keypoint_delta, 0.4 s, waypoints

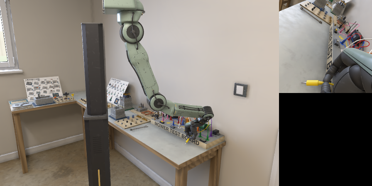R 356 642 1292, 0 100 0, -37 0 93, 0, tips 23 47 129, 25 62 131, 8 53 78, -14 50 70. Base. Camera 671, 0 23 97, 100 0 0

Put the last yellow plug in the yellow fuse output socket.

R471440515540496525538495524t502517490i504484489m500501499r500501499 B500500500
